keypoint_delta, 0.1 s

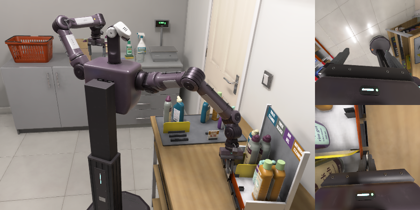R 401 892 1028, 0 97 -26, -100 0 3, 5. L -428 546 1862, 0 100 0, 93 0 -37, 110. Base. Camera 959, 2 45 89, 100 -3 0

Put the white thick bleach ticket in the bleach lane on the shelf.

R500500500513500500488500500 L500500500 B500500500
